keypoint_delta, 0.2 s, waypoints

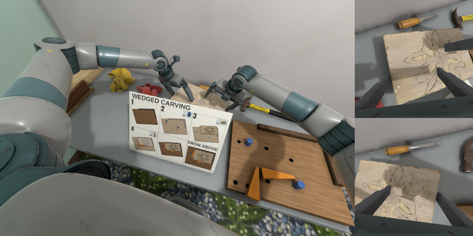R 216 590 536, -13 93 36, 84 30 -45, 128. L 27 589 583, 42 90 8, 75 -30 -59, 128. Base. Camera 684, 0 81 59, 100 0 0

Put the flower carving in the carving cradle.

R522473494492491500491502505 L533474488504493497508501498 B500500500
